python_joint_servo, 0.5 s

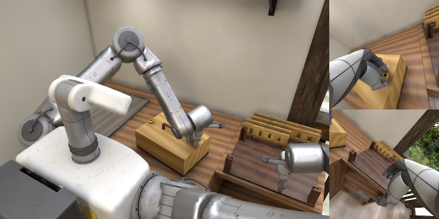R joints 42 121 -56 122 -82 32 -162, 446 -442 176, 0 0 -100, 100 9 0, 70, tips 12 8 134, 25 94 136, 6 94 135, -11 94 131. L joints 127 14 -112 113 90 -72 153, 528 -95 129, -1 0 -100, -82 -58 0, 20, tips 15 -32 134, 25 -68 135, 7 -67 135, -11 -63 131. Torso joints 644. Base. Camera -244 -403 866, 71 42 -57, 50 -87 -2
right.servo_j([0.735, 2.119, -0.978, 2.137, -1.440, 0.554, -2.824])
right.gripper.move(0.070)
right.move_thumb(0.012, 0.008, 0.134)
right.move_index(0.025, 0.094, 0.136)
right.move_middle(0.006, 0.094, 0.135)
right.move_ring(-0.011, 0.094, 0.131)
left.servo_j([2.214, 0.247, -1.955, 1.980, 1.579, -1.248, 2.667])
left.gripper.move(0.020)
left.move_thumb(0.015, -0.032, 0.134)
left.move_index(0.025, -0.068, 0.135)
left.move_middle(0.007, -0.067, 0.135)
left.move_ring(-0.011, -0.063, 0.131)
torso.move(0.644)
base.move(0.000, 0.000, 0.000)

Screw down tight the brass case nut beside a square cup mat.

right.servo_j([0.735, 2.119, -0.979, 2.135, -1.437, 0.554, -2.828])
right.move_thumb(0.011, 0.007, 0.134)
right.move_middle(0.006, 0.093, 0.135)
left.servo_j([2.122, 0.510, -2.097, 2.178, 0.816, -0.807, 2.133])
left.gripper.move(0.005)
left.move_thumb(0.017, -0.051, 0.129)
left.move_index(0.024, -0.059, 0.132)
left.move_middle(0.006, -0.062, 0.134)
